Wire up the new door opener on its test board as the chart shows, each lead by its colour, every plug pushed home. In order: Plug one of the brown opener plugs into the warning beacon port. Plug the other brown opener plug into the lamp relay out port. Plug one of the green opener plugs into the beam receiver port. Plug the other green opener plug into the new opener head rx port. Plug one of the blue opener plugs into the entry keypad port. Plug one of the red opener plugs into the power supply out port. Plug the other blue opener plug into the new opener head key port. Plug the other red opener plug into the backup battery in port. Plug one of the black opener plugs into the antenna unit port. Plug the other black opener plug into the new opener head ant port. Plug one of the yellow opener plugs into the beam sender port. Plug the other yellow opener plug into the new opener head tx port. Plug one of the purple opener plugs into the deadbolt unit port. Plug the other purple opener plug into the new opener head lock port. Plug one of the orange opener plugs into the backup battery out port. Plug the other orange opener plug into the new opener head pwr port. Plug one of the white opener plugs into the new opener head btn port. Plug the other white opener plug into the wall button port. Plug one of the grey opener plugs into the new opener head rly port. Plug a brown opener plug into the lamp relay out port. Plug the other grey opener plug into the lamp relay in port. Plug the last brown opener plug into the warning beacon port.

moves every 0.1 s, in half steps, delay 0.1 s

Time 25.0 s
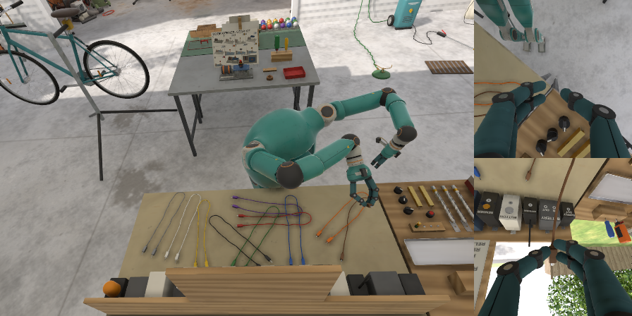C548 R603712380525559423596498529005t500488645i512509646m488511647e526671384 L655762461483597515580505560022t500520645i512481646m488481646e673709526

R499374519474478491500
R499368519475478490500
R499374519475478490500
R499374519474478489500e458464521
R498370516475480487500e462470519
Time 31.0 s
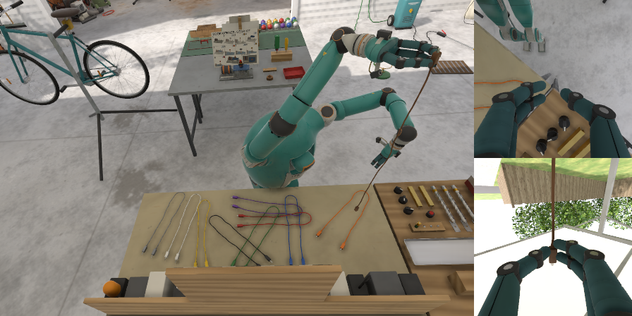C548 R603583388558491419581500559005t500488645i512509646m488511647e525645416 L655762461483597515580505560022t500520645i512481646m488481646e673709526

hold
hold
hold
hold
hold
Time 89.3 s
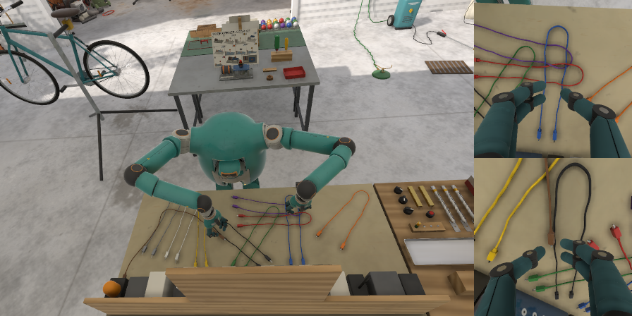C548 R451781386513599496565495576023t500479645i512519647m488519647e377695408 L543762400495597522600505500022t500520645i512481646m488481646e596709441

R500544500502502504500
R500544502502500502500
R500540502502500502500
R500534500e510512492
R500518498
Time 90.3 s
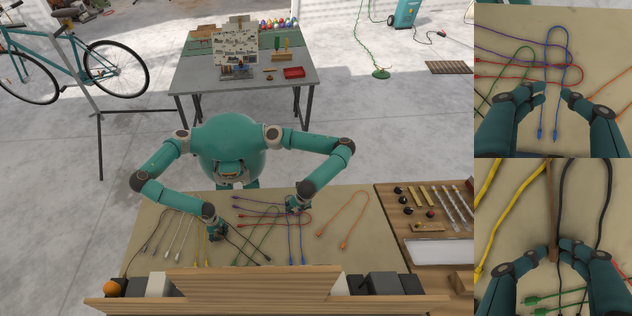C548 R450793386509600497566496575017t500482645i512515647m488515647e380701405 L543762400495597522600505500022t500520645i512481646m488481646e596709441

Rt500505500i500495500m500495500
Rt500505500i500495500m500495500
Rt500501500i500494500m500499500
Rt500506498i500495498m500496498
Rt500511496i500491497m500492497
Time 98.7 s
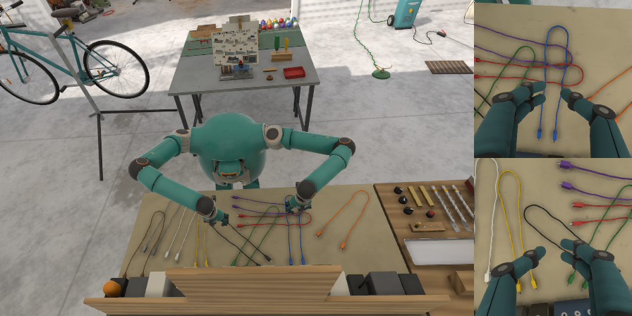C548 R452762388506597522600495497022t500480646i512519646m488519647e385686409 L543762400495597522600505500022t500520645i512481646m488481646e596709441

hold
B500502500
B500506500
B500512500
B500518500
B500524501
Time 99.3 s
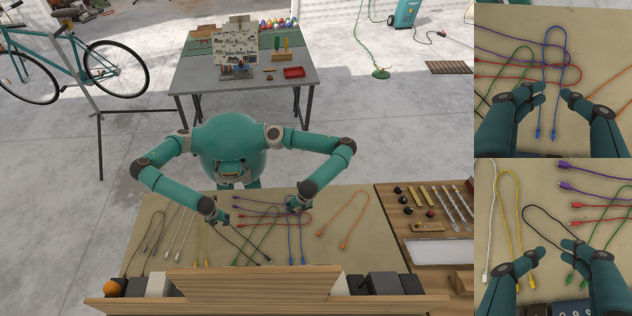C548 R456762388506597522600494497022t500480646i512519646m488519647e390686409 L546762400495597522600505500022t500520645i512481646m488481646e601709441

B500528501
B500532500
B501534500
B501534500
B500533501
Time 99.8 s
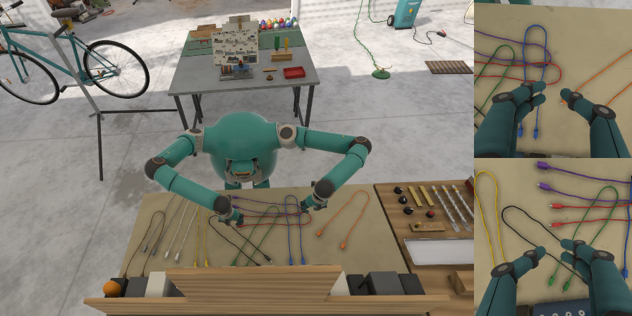C548 R473762387506597522600495497022t500480646i512519646m488519647e407686408 L564762399495597522600505500022t500520645i512481646m488481646e619709441

B500531501
B500528500
B500525500
B500520500
B500514500
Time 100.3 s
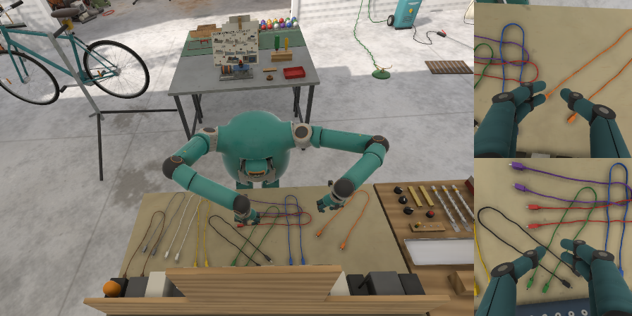C548 R489762387506597522600495497022t500480646i512519646m488519647e422686408 L580762399495597522600505500022t500520645i512481646m488481646e634709441

B500507500
hold
hold
hold
hold
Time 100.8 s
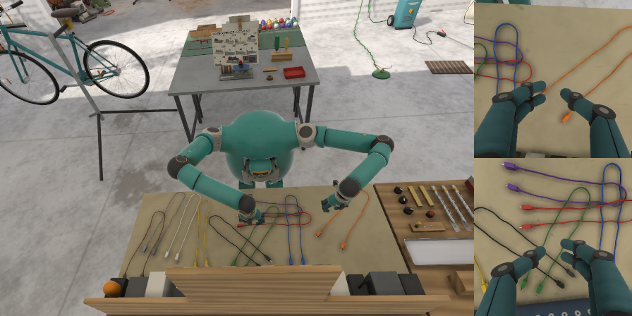C548 R492762387506597522600495497022t500480646i512519646m488519647e424686408 L582762399495597522600505500022t500520645i512481646m488481646e635709441

hold
R488506484496506500500
R474512468492516500500
R461520451486524502500
R451526437482530502500
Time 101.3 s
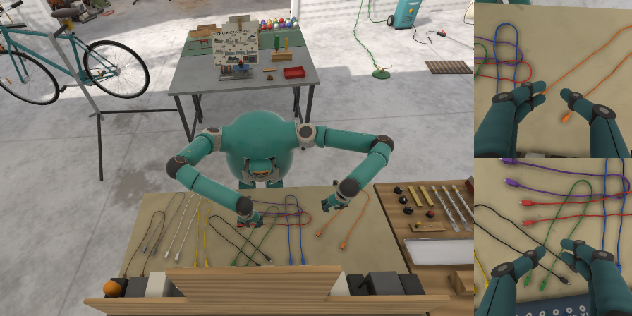C548 R488764382507598518599495489022t500480646i512519646m488519647e421687409 L582762399495597522600505500022t500520645i512481646m488481646e636709441

R445530429480534504500e476502508
R441530423478536506500e484500506
R445526427480534506500e490504502
R451522435482530506500e496504500
R461518449486524506500
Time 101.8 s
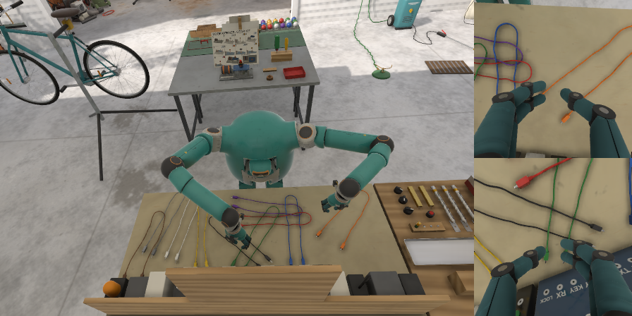C548 R473772362505600497591495460022t500480646i512519646m488519647e417688410 L583762399495597522600505500022t500520645i512481646m488481646e636709441

R474512464490518506500
R486508482
hold
R500500500498500500500
hold
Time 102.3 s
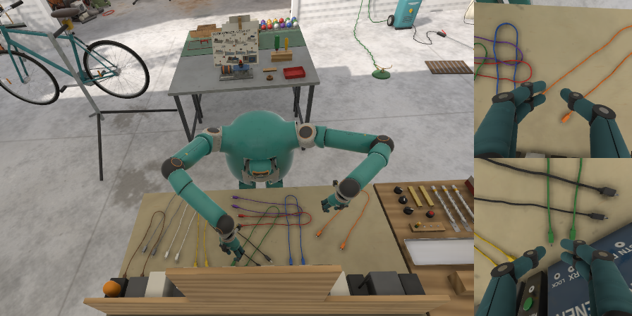C548 R468774355501600491587495450022t500480646i512519646m488519647e417689409 L583762399495597522600505500022t500520645i512481646m488481646e636709441

hold
R498528498
R496558496498500502500
R496572496
R498568496498500502500e512530486
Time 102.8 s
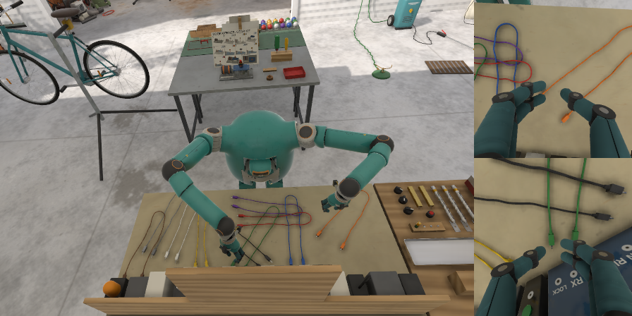C548 R467782355500599490587495450022t500480646i512519646m488519647e418694407 L583762399495597522600505500022t500520645i512481646m488481646e636709441

R500558498e514524488
R502544498e512520490
R500528500
R500508500
Rt500504500i500496500m500495500
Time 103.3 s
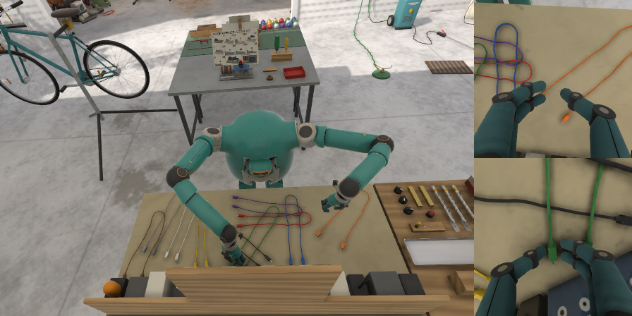C548 R467793354499599489587495450021t500481645i512519646m488519647e420698405 L583762399495597522600505500022t500520645i512481646m488481646e636709441

hold
Ri500495500m500495500
Rt500504500i500495500m500495500
Ri500495500m500495500
Ri500495500m500495500
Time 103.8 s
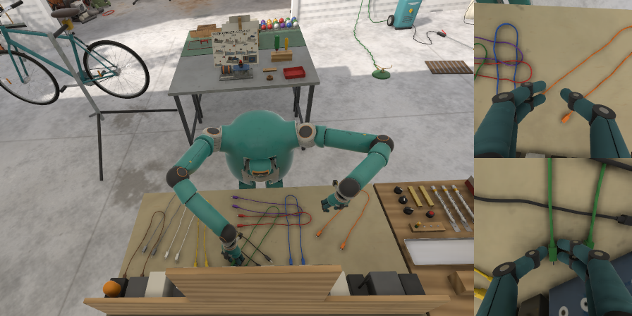C548 R467793354499599489587496450012t500484645i512513646m488513647e420698405 L582762399495597522600505500022t500520645i512481646m488481646e636709441

Rt500504501i500495500m500495500
Rt500499500i500495500m500500499
Rt500502499i500499499m500497499
Rt500507497i500496497m500494497
Rt500512495i500493496m500490496
Rt500513495i500492497
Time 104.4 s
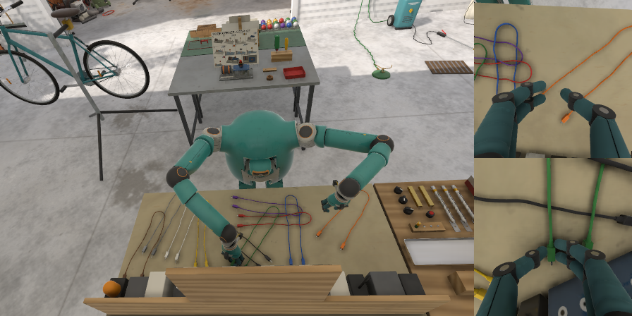C548 R467793354499599489587496450009t500484645i512510646m488510646e420698405 L583762399495597522600505500022t500520645i512481646m488481646e636709441

hold
hold
R502484500t500517493i500488495m500487494
R500462500500498498500t500519491i500487494m500485493
R488446498498494500500t500516493i500488495m500487494
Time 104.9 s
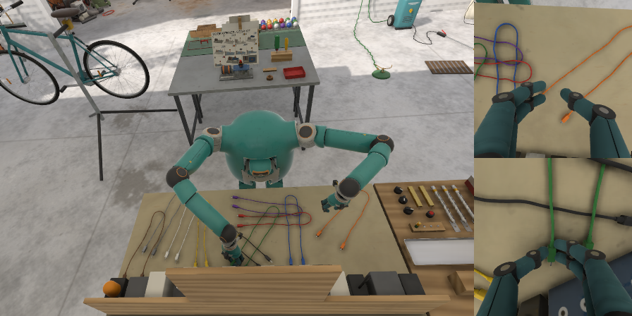C548 R467791354499599489587495451006t500486644i512509646m488509646e419696406 L583762399495597522600505500022t500520645i512481646m488481646e636709441

R470446500498486500500t500512495i500490496m500489496
R442458501500468500500
R416472499500454500500e433492539
R402484497498448502500t500514494m500488495e433498541
R406488493496448502500t500516493i500488495m500487494e439506539
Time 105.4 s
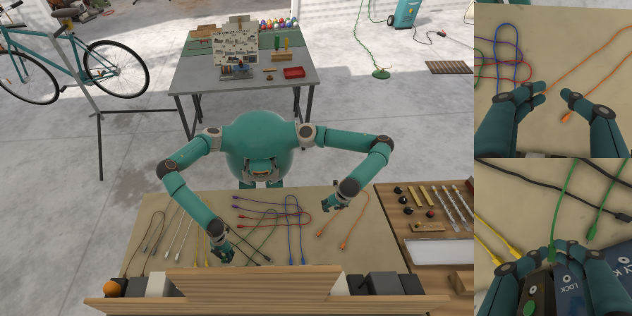C548 R452780354502599488597495476007t500486644i512509646m488509646e404693415 L583762399495597522600505500022t500520645i512481646m488481646e636709441

R426502483498460500500t500518492i500486494m500485493
R450512469500472500500t500519491i500485493
R473520462500484502500t500513495i500489496m500488495
R492520464i500490496m500489495
R498512478
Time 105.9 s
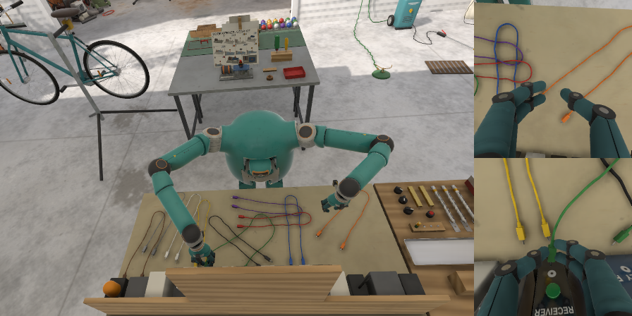C548 R437782347505599488600495505007t500486644i512509646m488509646e401699415 L583762399495597522600505500022t500520645i512481646m488481646e636709441

hold
hold
hold
hold
R502498494500492498500
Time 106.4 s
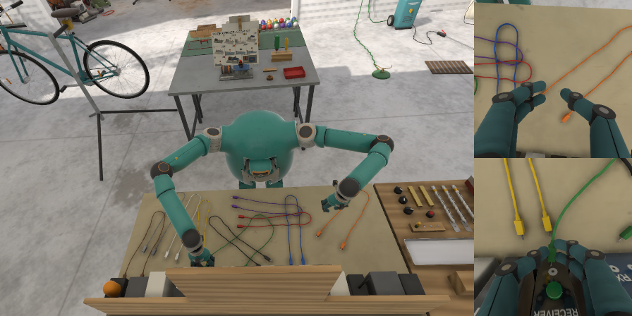C548 R437783345505599488600495505007t500486645i512510646m488509646e401699415 L583762399495597522600505500022t500520645i512481646m488481646e636709441

R502498490502484498500
R502500488502488498500
R502500484
R500502486
R500504490
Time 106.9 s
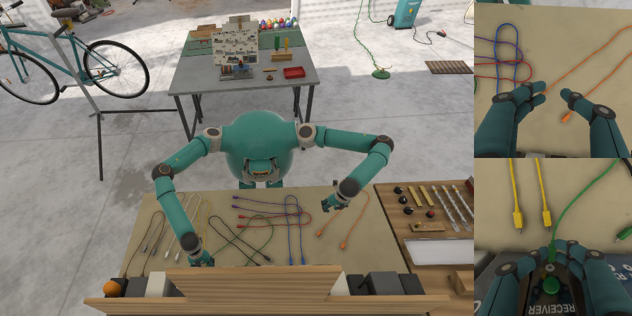C548 R438782342508599490599494512007t500486645i512510646m488509646e403702413 L583762399495597522600505500022t500520645i512481646m488481646e636709441

R500502490
R500500488
R500498478
R500498468t500515493i500488494m500487494
R500500474t500517492i500486494m500485494
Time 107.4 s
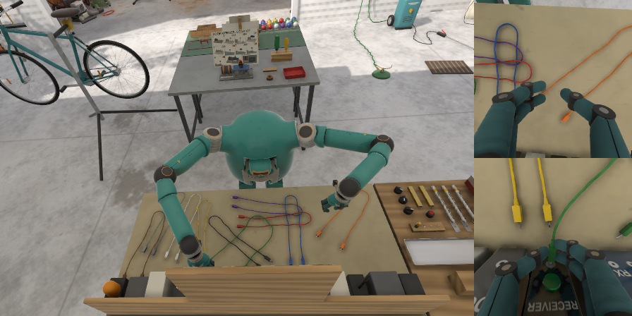C548 R437783339507599490599494512007t500486645i512510646m488509646e406704410 L583762399495597522600505500022t500520645i512481646m488481646e636709441

Rt500519491i500484493m500484493
Ri500485493
hold
hold
hold
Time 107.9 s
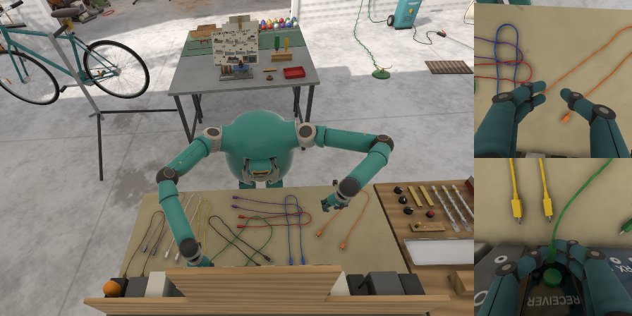C548 R437783338507599491599494512006t500486644i512510646m488509646e406704410 L583762399495597522600505500022t500520645i512481646m488481646e636709441

R500500496e500490502
R500500502t500514494i500488495m500488495
R502500502t500505498i500496498m500496498
R502500502t500499500i500501500m500501500
Rt500498500i500502500m500502500
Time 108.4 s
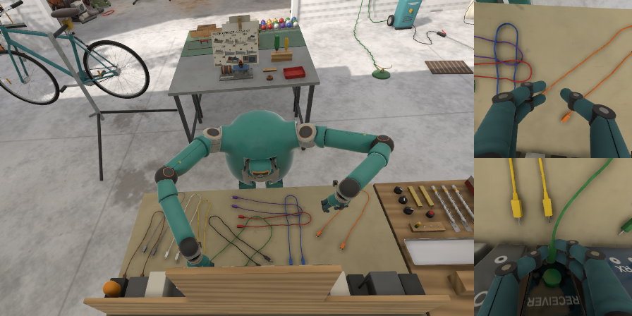C548 R437783338507599489599494512008t500485645i512510646m488510647e406702411 L583762399495597522600505500022t500520645i512481646m488481646e636709441

Rt500497500i500504500m500503500
Rt500497500i500505500m500504500
Rt500495500i500507500m500508500
hold
Rt500499500
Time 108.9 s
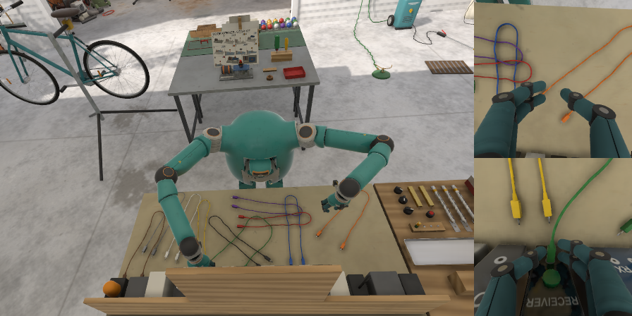C548 R438783338507599489599494512021t500479645i512517646m488517647e406702411 L583762399495597522600505500022t500520645i512481646m488481646e636709441

Rm500502500
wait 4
R498500500
hold
hold
hold
R500482504
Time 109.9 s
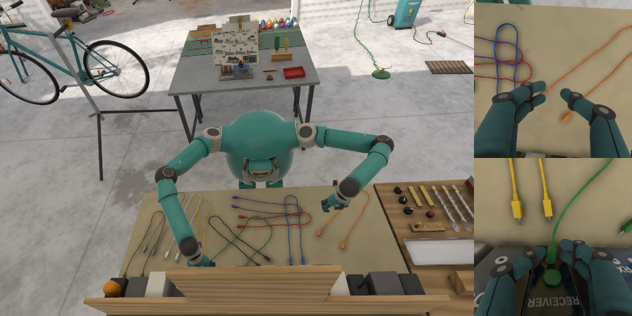C548 R437783338507599489599494512022t500480645i512519646m488519647e405702411 L583762399495597522600505500022t500520645i512481646m488481646e636709441

R500462514
R503456538
R511462556500506500500
R549472545500526500500e500460514
R588484523502548500500e542464485
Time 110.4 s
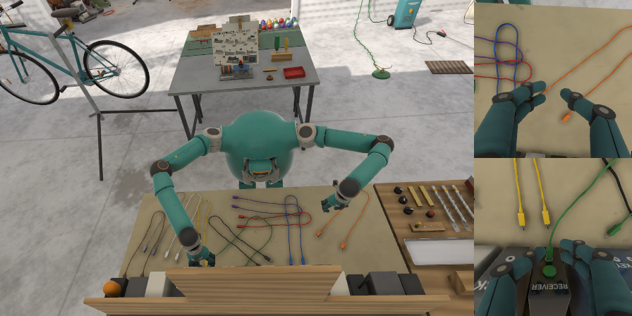C548 R439773347507599488600494507022t500480645i512519646m488519647e401694416 L582762399495597522600505500022t500520645i512481646m488481646e636709441

R608494503502558500500e570476465
R610498491500562500500e581484461
R604504495500560500500e586490463
R596506501500554500500e582492471
R578510505500544500500e568496479
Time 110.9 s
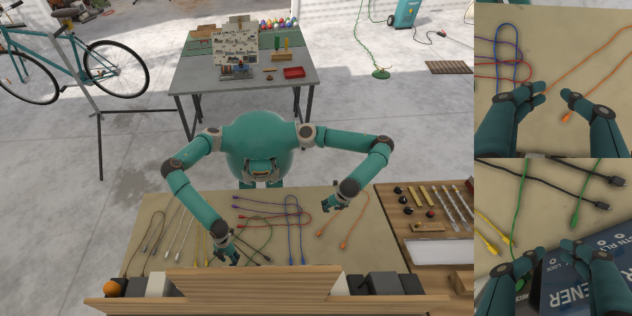C548 R468773348499599486589494455022t500480645i512519646m488519647e423689407 L583762399495597522600505500022t500520645i512481646m488481646e636709441

R552510507500530500500e546498487
R526506506500516500500
R508502502
hold
hold
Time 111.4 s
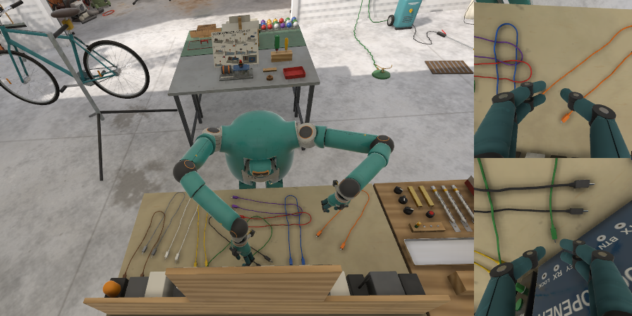C548 R478774349496599487578495438022t500480645i512519646m488519647e430689405 L582762399495597522600505500022t500520645i512481646m488481646e636709441

hold
R502528498500494498500
R506556498502488498500
R506568496504486498500
R506566496502488498500
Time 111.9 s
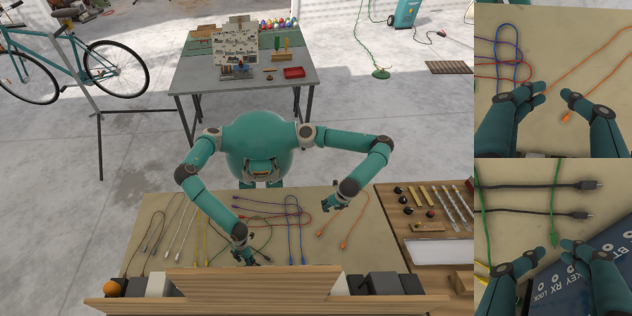C548 R479784348498599488583495444022t500480645i512519646m488519647e430696403 L582762399495597522600505500022t500520645i512481646m488481646e636709441

R504560498e512532490
R502546500500498500500
R502524500500498500500
hold
Rt500499501
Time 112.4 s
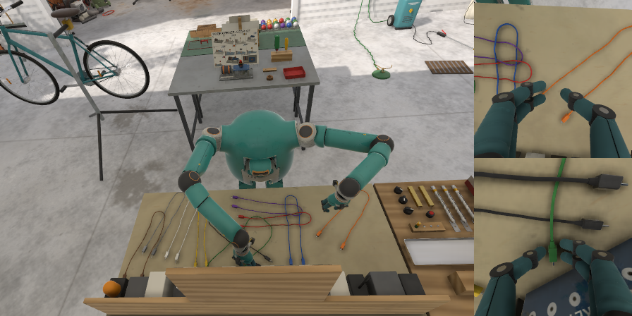C548 R479793348499599489585495447021t500481644i512519646m488519647e432701401 L583762399495597522600505500022t500520645i512481646m488481646e636709441

Rt500502501i500496500m500495500
hold
Rt500503501m500495500
R500508500t500504501i500496501m500495500
Ri500496500m500495500
Rt500505500i500495500m500495500
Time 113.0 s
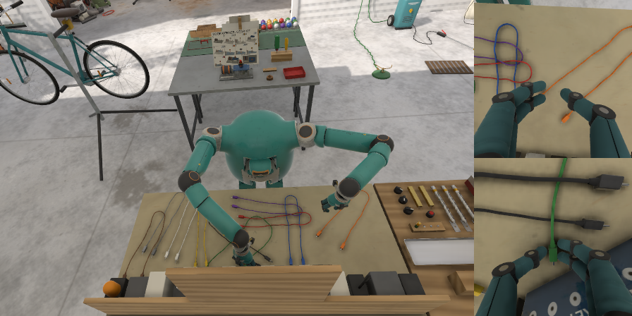C548 R479793348499599489585495447014t500483646i512514647m488513647e432701401 L582762399495597522600505500022t500520645i512481646m488481646e636709441

Rt500506500i500495500m500495500
Rt500503500i500495500m500497500
Rt500500499i500498500m500500499
Rt500506498i500497499m500495498
Rt500511496i500494497m500492497
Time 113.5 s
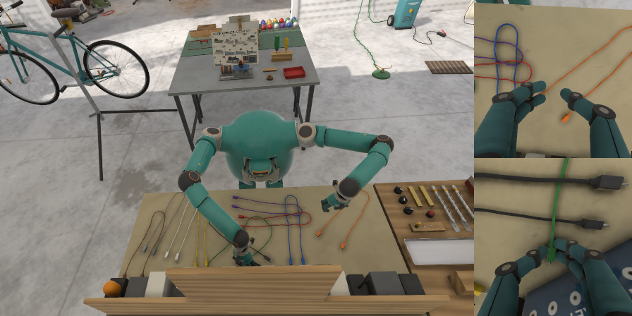C548 R479793348499599489585495447010t500483646i512510647m488510647e432701401 L583762399495597522600505500022t500520645i512481646m488481646e636709441

Rt500515495i500491496m500489496
hold
hold
Rt500513495
hold
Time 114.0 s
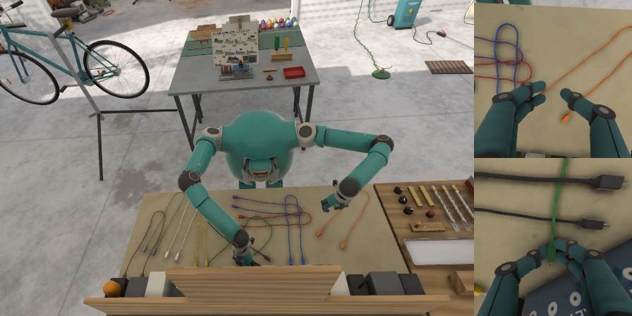C548 R479793348499599489585495447007t500485645i512509646m488509647e432701401 L582762399495597522600505500022t500520645i512481646m488481646e636709441

R502502500t500516493i500489495m500487494
R502482500t500520490i500486493m500484492
R498458500500496500500t500521490i500485493
R488442504498482500500m500483492
R476444512498464500500e462464519
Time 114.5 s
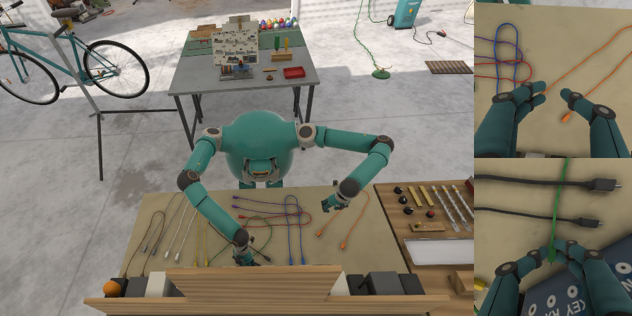C548 R479787348499599488586495450006t500486645i512508646m488509647e429697403 L583762399495597522600505500022t500520645i512481646m488481646e636709441

R466460516498448500500e452474521
R462480515498440500500e446490521
R460494503498438500500
R464510488500444500500
R476516472500466500500
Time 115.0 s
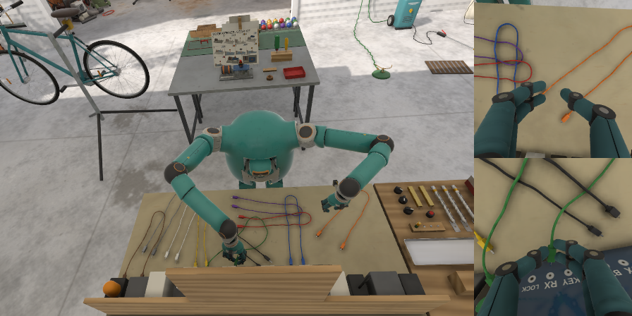C548 R469780351505599488600494499006t500486645i512508646m488509647e416696407 L582762399495597522600505500022t500520645i512481646m488481646e636709441

R490520466500486500500
R500514478
hold
hold
hold
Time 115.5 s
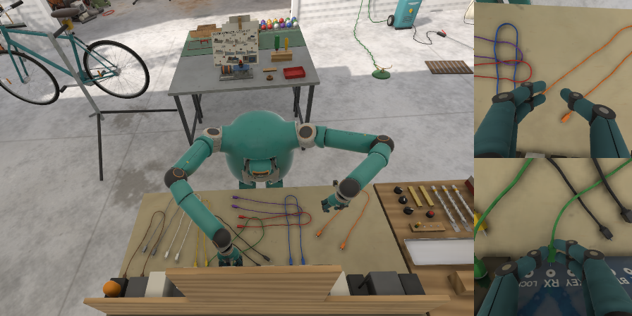C548 R467783345507599489599494510006t500486645i512508646m488509647e417700406 L583762399495597522600505500022t500520645i512481646m488481646e636709441

hold
R502496494500498502500
R502492490500496502500
R502496486
R500500486
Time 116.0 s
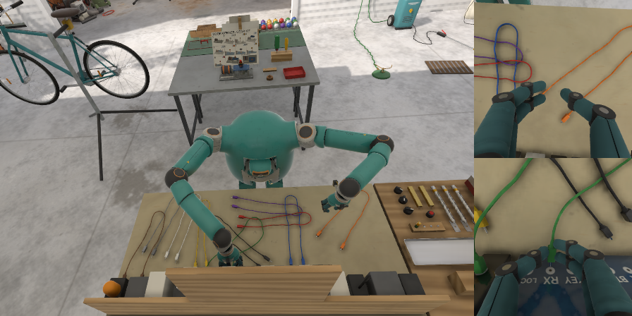C548 R467782344506599489599495511006t500486645i512508646m488509647e419700405 L583762399495597522600505500022t500520645i512481646m488481646e636709441

R500502488
R500502490
R500502490
R500500486
R500500478
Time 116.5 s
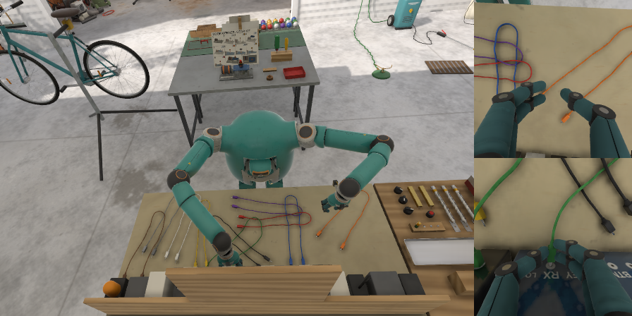C548 R467783341506599489599495511006t500486645i512508646m488509647e421702404 L583762399495597522600505500022t500520645i512481646m488481646e636709441

R500500470
R500500476498500500500e518502494
R498498480
hold
hold
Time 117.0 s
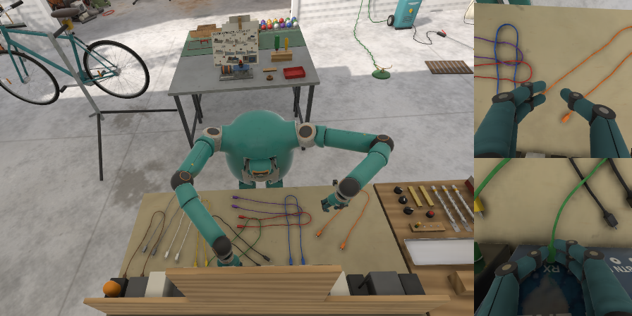C548 R467783338506599490599495512006t500486645i512509646m488509647e424703403 L583762399495597522600505500022t500520645i512481646m488481646e636709441

hold
R500500496
R500500502m500484492
R500500502t500514493i500491495m500490495
Rt500503498i500502498m500501498
